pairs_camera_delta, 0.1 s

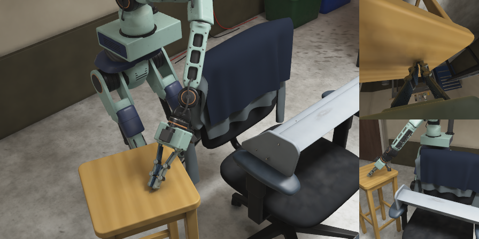R -76 194 1438, -37 93 -2, 80 31 -52, 7. Camera 1757, -8 -80 -59

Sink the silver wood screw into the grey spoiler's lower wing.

position x=+0 y=+0 z=+0 rotation rx=+0.1 ry=+0.0 rz=-0.1 grip=-7
